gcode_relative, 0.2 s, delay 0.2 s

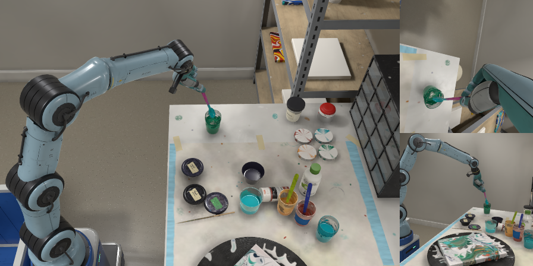R 721 505 947, 66 10 -74, -60 66 -45, 0, tips 18 47 148, 20 63 149, 8 53 75, -12 51 66, -26 50 61. Camera 694 -572 2026, 2 63 -78, 100 -2 0

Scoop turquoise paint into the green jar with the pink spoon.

G91 G1 X-8.6 Y8.3 Z-4.3 A-5.3 B-5.6 C0.3 S0.4
